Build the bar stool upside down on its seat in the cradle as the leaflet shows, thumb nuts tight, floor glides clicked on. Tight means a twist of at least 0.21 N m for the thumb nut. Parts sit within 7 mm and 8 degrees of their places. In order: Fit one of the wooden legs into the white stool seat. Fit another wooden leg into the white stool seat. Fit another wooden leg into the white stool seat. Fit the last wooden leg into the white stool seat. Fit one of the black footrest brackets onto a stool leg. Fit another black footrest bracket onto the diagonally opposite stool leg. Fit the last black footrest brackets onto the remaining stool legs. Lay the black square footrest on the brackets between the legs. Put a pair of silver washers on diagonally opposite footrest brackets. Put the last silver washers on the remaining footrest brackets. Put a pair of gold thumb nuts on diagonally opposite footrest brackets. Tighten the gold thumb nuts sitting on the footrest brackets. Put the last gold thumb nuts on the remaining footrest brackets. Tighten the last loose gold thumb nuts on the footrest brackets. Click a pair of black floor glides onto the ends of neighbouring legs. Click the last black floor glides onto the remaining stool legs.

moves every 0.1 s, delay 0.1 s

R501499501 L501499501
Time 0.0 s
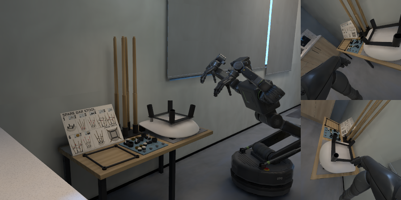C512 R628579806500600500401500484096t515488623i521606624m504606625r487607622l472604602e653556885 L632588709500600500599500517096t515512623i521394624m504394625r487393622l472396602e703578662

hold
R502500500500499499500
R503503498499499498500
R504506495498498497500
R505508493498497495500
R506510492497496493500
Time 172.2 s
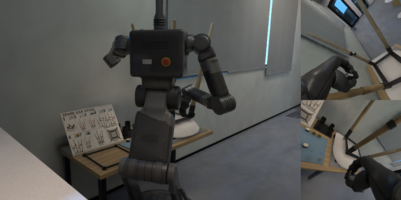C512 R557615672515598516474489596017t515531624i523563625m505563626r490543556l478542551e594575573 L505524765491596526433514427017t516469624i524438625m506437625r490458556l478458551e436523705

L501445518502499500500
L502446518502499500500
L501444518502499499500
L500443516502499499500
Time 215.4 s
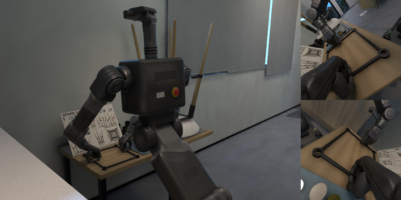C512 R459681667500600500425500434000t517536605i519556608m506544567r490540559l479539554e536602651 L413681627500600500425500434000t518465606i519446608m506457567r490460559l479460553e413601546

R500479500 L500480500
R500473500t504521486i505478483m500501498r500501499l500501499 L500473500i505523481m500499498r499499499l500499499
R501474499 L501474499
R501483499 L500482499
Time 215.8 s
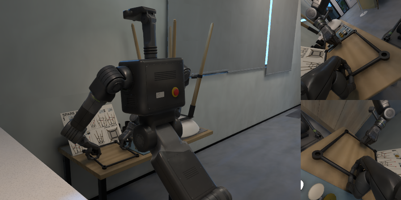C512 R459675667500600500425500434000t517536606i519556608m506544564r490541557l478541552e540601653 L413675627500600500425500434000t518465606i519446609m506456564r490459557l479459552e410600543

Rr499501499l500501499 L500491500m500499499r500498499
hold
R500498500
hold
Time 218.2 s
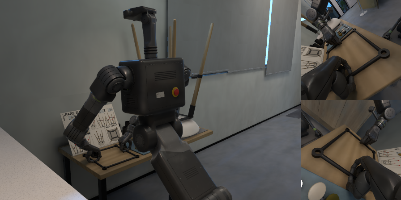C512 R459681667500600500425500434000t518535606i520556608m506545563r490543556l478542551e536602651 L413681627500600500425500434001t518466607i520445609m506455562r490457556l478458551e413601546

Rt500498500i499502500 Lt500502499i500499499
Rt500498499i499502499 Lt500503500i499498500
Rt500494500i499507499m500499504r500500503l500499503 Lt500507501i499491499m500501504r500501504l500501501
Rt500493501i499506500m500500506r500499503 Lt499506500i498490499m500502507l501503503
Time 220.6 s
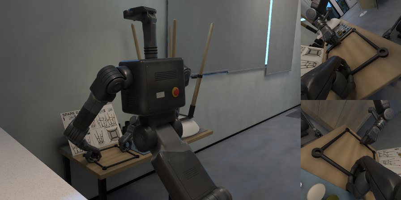C512 R459681667500600500425500434000t518535605i519555608m507544567r490540560l479539554e536603651 L413681626500600500424501434000t518463604i519442606m506456563r490458556l478459551e413601547

R501490499 L500491500
R500480499 L500481500
R500473500i505478483m500501498r500501499l500501499 L500473500
R500474499 L501474499e488493490
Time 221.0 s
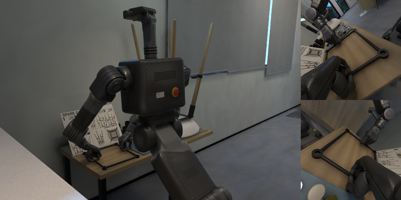C512 R459678667500600500425500434000t518535606i519555608m507544564r490541557l479540552e538602652 L413679627500600500424500434000t518463604i519442606m506456563r490458556l478459551e412601545

R500482499 L501482499
Rr499501499l500501499
hold
hold
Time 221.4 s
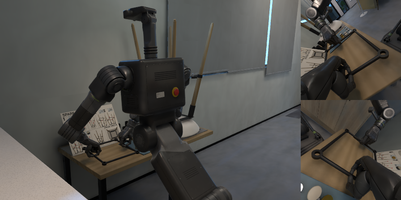C512 R459671667500600500425500434000t518535606i519555608m507545563r490542556l478542551e541601654 L413672626500600500425500434000t518463604i519442606m506456563r490458556l478459551e408599542

hold
hold
hold
L500498500
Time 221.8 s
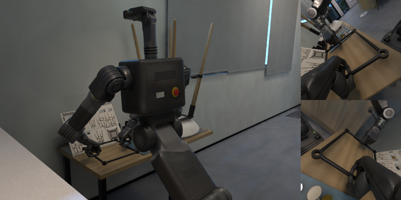C512 R459671667500600500425500434000t518535606i519555608m507545563r490543556l478542551e541601654 L413672626500600500425500434000t518463604i519442606m506456563r490458556l478459551e408599542

hold
Lt502484490i504518487m500499500r500499500
hold
hold
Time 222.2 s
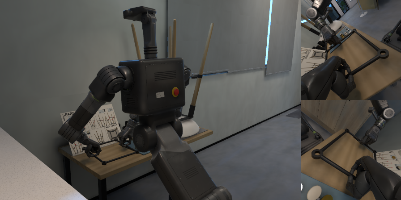C512 R459671667500600500425500434000t518535606i519555608m507545563r490543556l478542551e541601654 L413672626500600500425500434000t518463604i519442606m506455563r490457556l478459551e408599542

hold
hold
hold
hold
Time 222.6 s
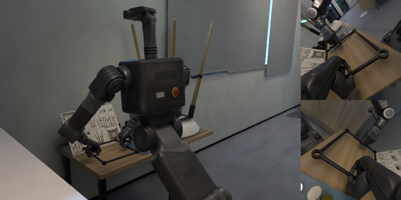C512 R459671667500600500425500434000t518535606i519555608m507545563r490543556l478542551e541601654 L413672626500600500425500434000t518463604i519442606m506455563r490457556l478459551e408599542

hold
hold
hold
hold
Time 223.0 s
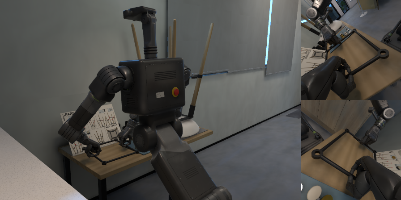C512 R459671667500600500425500434000t518535606i519555608m507545563r490543556l478542551e541601654 L413672626500600500425500434000t518463604i519442606m506455563r490457556l478459551e408599542

hold
R501485500 L500485499
R501472500 L500472499
R500464500 L500464500
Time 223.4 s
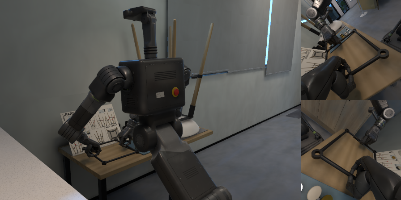C512 R459670667500600500425500434000t518535606i519555608m507545563r490543556l478542551e541601654 L413670626500600500425500434000t518463604i519442606m506455563r490457556l478459551e408599541

R501464498 L500464499
R501461498501500501500 L501461498
R501458497 L501459497501500501500
R501452496502500501500 L501453495502499502500
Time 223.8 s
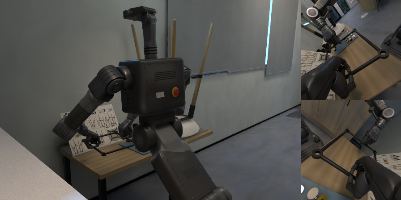C512 R459655667500600501425500434000t518535606i519555608m507545563r490543556l478542551e546597658 L413656626500600500425500434000t518463604i519442606m506455563r490457556l478459551e403595538

R501447495502500502500 L502447494502499502500
R502445494503500503500i505478481 L502444493502500502500
R502444493503499503500 L502444493503500503500t502484491i504518486
R502444493503499502500 L502444493503500503500
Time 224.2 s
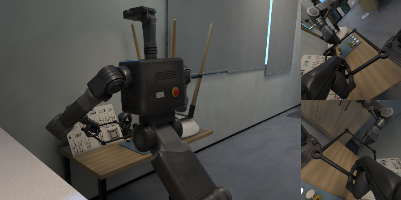C512 R459635665496600504425500434000t518535606i519555608m507545563r490543556l478542551e551593662 L414636624497600504425500434000t518463604i519442606m506455563r490457556l478459551e398590532

R502444494502500502500 L502444493503500503500
R502445494502500502500 L502444493502499502500
R502444494503500502500 L502444493502499502500
R502443493503499503500 L502444493503500502500
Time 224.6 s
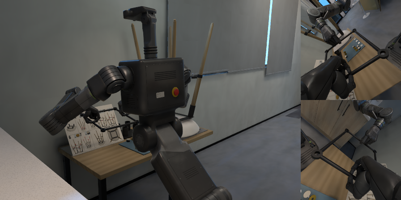C512 R460613663493599508425500434000t518535606i519555608m507545563r490543556l478542551e552587667 L414613622493599508425500434000t518463604i519442606m506455563r490457556l478459551e392584530

R502444493503499503500 L502444492503500503500e486477503
R502444493503500503500 L502444492503499503500e487476505
R502443493503500502500 L502443493503499503500e488475507
R502444494503500502500 L502445493503500502500
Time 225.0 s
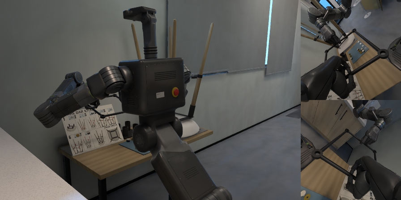C512 R460590660489599512426500433000t518535606i519555608m507545563r490543556l478542551e548580672 L415591619489599512426500433000t518463604i519442606m506455563r490457556l478459551e387575531

R502444494502499503500 L502444493503500502500
R502445493502499503500 L502444493502500503500
R502444493503500502500 L502444493502499503500
R503444493503500502500 L502444493503499503500
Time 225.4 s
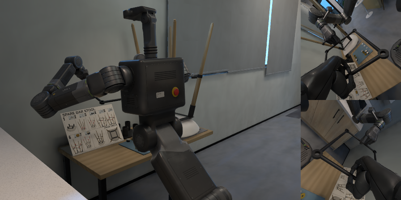C512 R460568658485598516426499433000t518535606i519555608m507545563r490543556l478542551e541570677 L415569617485598516426500433000t518463604i519442606m506455563r490457556l478459551e383565536

R502444493503500503500 L502443492503500502500
R502444493503499503500e489457511 L503443492503500502500
R503444494503499503500e492452510 L503444493503499503500
R503443494503500503500e496448508 L503444493503499503500
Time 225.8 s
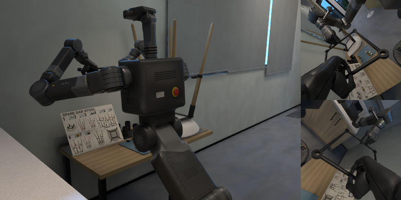C512 R461546656481596520426500432000t518535606i519555608m507545563r490543556l478542551e534556682 L416546614482596520426500433000t518463604i519442606m506455563r490457556l478459551e380552541

R503444493503500502500e491453503 L503444492503500503500e498458507
R502443493503500503500e493452500 L502444492503500503500e499453501
R502444493503499503500e495453498 L502444492503499503500t502484492i505518485e502453501
R502444493503500503500e498451495 L502444492503499502500e504452498
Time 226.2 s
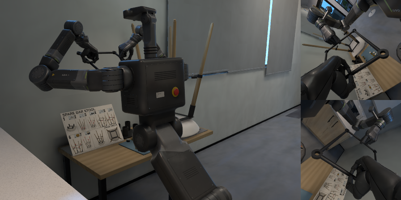C512 R461523654478594524427500432000t518535606i519555608m507545563r490543556l478542551e531535684 L417524612477594524426500432000t518463604i519442606m506455563r490457556l478459551e380535545

R503443494503500503500t502521488e498451492 L503443493503500503500e506453498
R503444493503500503500e495455489 L503444492503500503500e509453494
R503445493503499503500e498455487 L503445492503499503500e512456495
R502451494503499502500e498460486 L502451493503499502500e512461492
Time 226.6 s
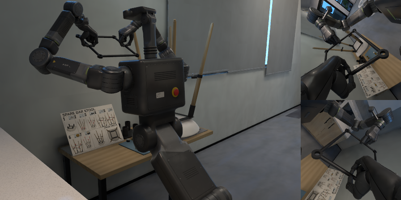C512 R462501651474592528427500432000t518535606i519555608m507545563r490543556l478542551e529516681 L417501610474593528427499432000t518463604i519442606m506455563r490457556l478459551e382515544

R502459495502500502500e497469487 L502460494503500502500e511469494
R501476497 L501475497e507482495
R501490499
L500498500
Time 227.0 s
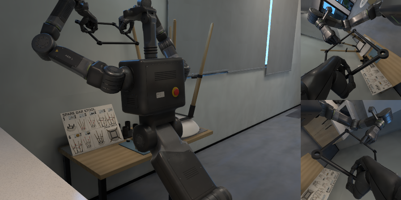C512 R462485649471591530427500432000t518535606i519555608m507545563r490543556l478542551e528503676 L418485607471591531427500432000t518463604i519442606m506455563r490457556l478459551e387502542

hold
hold
R503496497 L502496497
R503491497501500500500e494496499 L502490497e502497507
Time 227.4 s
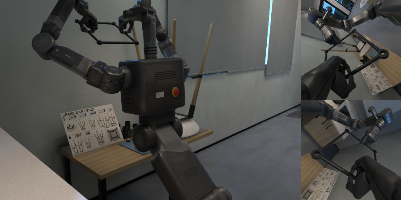C512 R462485650471591530427500432000t518535606i519555608m507545563r490543556l478542551e528502676 L418485608471591531427500432000t518463604i519442606m506455563r490457556l478459551e387502542

R503484498e491491497 L502483497e503492510
R502477499e491485496 L502477498e505486511
R502472499500500500500e491480494 L501473498e506481509
R502472499e493479495 L501472498e506479507
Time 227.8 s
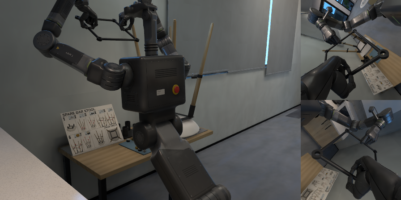C512 R463479649471591531427500432000t518535606i519555608m507545563r490543556l478542551e525499675 L418479607471591531427500432000t518463604i519442606m506455563r490457556l478459551e388499545

R501474499e496479496 L501474499e505479504
R501475500e497479496 L500475500e504479504
R500476500e497480497 L500476500e503480503
R500476500e497479497 L500476499e503479503
